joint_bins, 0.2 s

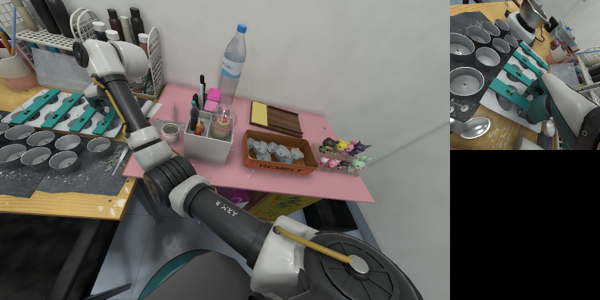R joints 77 -13 70 14 -96 -38, 734 -46 27, 6 -3 -100, 63 78 1, 12, tips 15 28 124, 16 65 125, 6 44 64, -10 41 58, -22 41 52. Torso joints 91. Base. Head -38 36. Camera 231 -55 429, 39 -50 -78, -57 -79 22

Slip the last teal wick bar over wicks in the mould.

128 128 128 128 128 128 26 128 123 129 127 132 129 128 128 128 128 128 128 128 128 128 128 128 128 128 128 128
